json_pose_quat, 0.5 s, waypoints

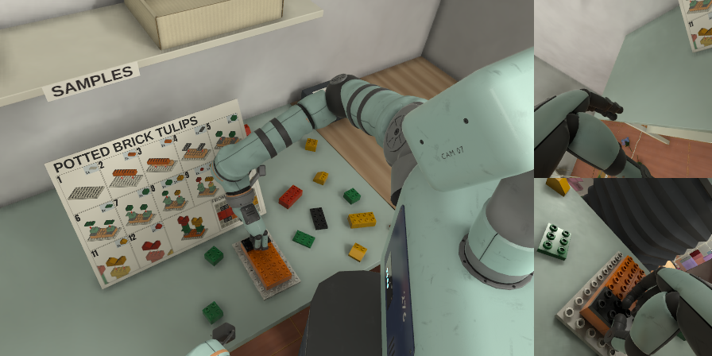R 303 -282 788, 0 0 -100, -62 79 0, 4, tips 15 28 86, 15 53 90, 5 36 62. L 384 124 986, 0 0 -100, -100 0 0, 81, tips 13 10 103, 18 -89 104, 3 -90 105. Base. Camera 226 253 1630, 7 -66 -75, -99 -16 4
{"right": {"position": [0.303, -0.282, 0.788], "rotation": [0.002, -0.326, 0.945, -0.002], "gripper": 0.004, "thumb": [0.015, 0.028, 0.086], "index": [0.015, 0.053, 0.090], "middle": [0.005, 0.036, 0.062]}, "left": {"position": [0.384, 0.124, 0.986], "rotation": [0.000, 0.707, -0.707, 0.000], "gripper": 0.081, "thumb": [0.013, 0.010, 0.103], "index": [0.018, -0.089, 0.104], "middle": [0.003, -0.090, 0.105]}, "base": [0.000, 0.000, 0.000]}

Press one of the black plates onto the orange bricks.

{"right": {"position": [0.303, -0.282, 0.791], "rotation": [0.001, -0.326, 0.946, 0.001], "gripper": 0.001, "thumb": [0.015, 0.029, 0.089], "index": [0.015, 0.050, 0.090], "middle": [0.005, 0.036, 0.060]}, "left": {"position": [0.386, 0.123, 0.986], "rotation": [0.001, 0.707, -0.707, -0.001]}}
